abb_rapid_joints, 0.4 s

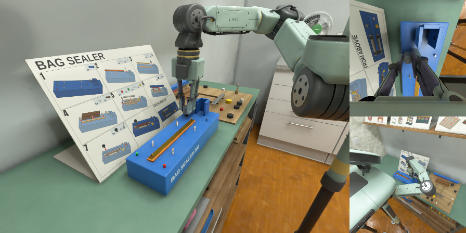R joints 73 110 -74 131 -65 89 150, 561 -17 98, 0 -1 -100, -100 -1 0, 21. Torso joints 606. Base. Camera 323 460 323, 46 -77 -45, -86 -51 0
MoveAbsJ [73.5,109.7,-73.5,131.1,-65.0,89.1,149.8], vmax, fine, tool0;
g_MoveTo 20.6;
Set_torso [606.4];
Set_base [0.0,0.0,0.0];

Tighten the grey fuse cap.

MoveAbsJ [73.7,110.8,-74.1,131.0,-64.5,88.1,161.4], vmax, fine, tool0;
g_MoveTo 35.6;
Set_torso [607.5];
Set_base [0.0,-0.1,0.0];
